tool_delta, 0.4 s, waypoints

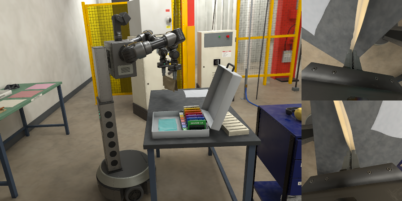R 185 453 1992, 0 100 0, 91 0 41, 3. L 98 453 2180, 0 100 0, -91 0 -42, 2. Base. Camera 662, -2 31 95, 100 6 0

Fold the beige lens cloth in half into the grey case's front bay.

R498500500500500500502 L501500499500500500498 B451503438
